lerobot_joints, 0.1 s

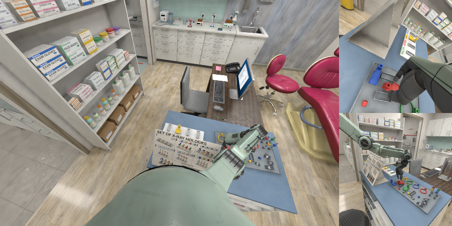R joints 51 43 40 20 -93 -116, 493 -437 85, -10 -23 -97, 42 87 -25, 18, tips 19 30 149, 20 82 150, 8 52 90, -13 48 80. Torso joints 818. Base. Camera 106 2 944, 64 2 -77, 3 -100 0
{"j1.pos": 51.1, "j2.pos": 43.3, "j3.pos": 40.3, "j4.pos": 20.3, "j5.pos": -92.9, "j6.pos": -116.3, "grip.pos": 15, "thumb_x.pos": 19.5, "thumb_y.pos": 30.1, "thumb_z.pos": 148.8, "index_x.pos": 20.4, "index_y.pos": 81.8, "index_z.pos": 150.1, "middle_x.pos": 8.4, "middle_y.pos": 52.2, "middle_z.pos": 89.6, "ring_x.pos": -13.4, "ring_y.pos": 48.2, "ring_z.pos": 79.8, "t1.pos": 818.2, "forward.pos": 0.0, "left.pos": 0.0, "turn_left.pos": 0.0}

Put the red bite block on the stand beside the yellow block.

{"j1.pos": 51.7, "j2.pos": 42.0, "j3.pos": 41.2, "j4.pos": 20.5, "j5.pos": -92.7, "j6.pos": -117.5, "grip.pos": 16, "thumb_x.pos": 19.6, "thumb_y.pos": 29.8, "thumb_z.pos": 149.1, "index_x.pos": 20.3, "index_y.pos": 81.9, "index_z.pos": 150.1, "middle_x.pos": 8.3, "middle_y.pos": 51.8, "middle_z.pos": 89.2, "ring_x.pos": -13.5, "ring_y.pos": 48.1, "ring_z.pos": 79.7, "t1.pos": 818.1, "forward.pos": 0.0, "left.pos": 0.0, "turn_left.pos": 0.0}
